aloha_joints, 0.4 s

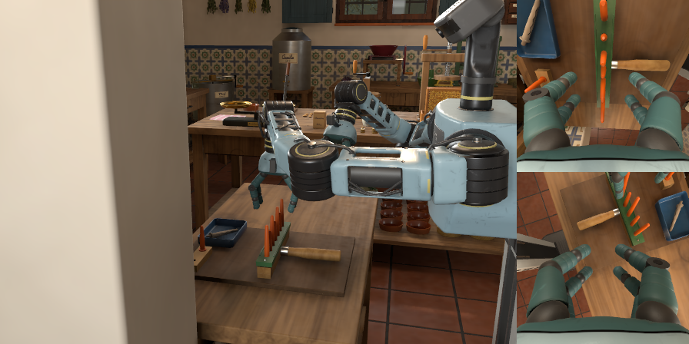R joints 24 63 -3 136 98 -95 73, 364 -194 207, 15 47 -87, 95 -31 0, 32, tips 19 -24 131, 19 24 131, -19 24 131, -19 -24 131. L joints 85 2 -77 74 80 -100 71, 483 -52 153, 3 0 -100, -100 -3 -3, 69, tips 19 43 131, 19 -43 131, -19 -43 131, -19 42 131. Torso joints 649. Base. Camera 209 1132 579, 25 -93 -27, -97 -26 -1
[1.488, 0.043, -1.343, 1.284, 1.397, -1.750, 1.247, 0.62, 0.019, 0.043, 0.131, 0.019, -0.043, 0.131, -0.019, -0.043, 0.131, -0.019, 0.042, 0.131, 0.417, 1.098, -0.055, 2.372, 1.703, -1.655, 1.279, 0.29, 0.019, -0.024, 0.131, 0.019, 0.024, 0.131, -0.019, 0.024, 0.131, -0.019, -0.024, 0.131, 0.649, 0.000, 0.000, 0.000]

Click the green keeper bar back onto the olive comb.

[1.621, 0.151, -1.337, 1.585, 1.327, -1.782, 1.415, 0.63, 0.019, 0.043, 0.131, 0.019, -0.043, 0.131, -0.019, -0.043, 0.131, -0.019, 0.043, 0.131, 0.448, 1.096, -0.064, 2.366, 1.717, -1.668, 1.290, 0.28, 0.019, -0.024, 0.131, 0.019, 0.025, 0.131, -0.019, 0.024, 0.131, -0.019, -0.024, 0.131, 0.644, 0.000, 0.000, 0.000]
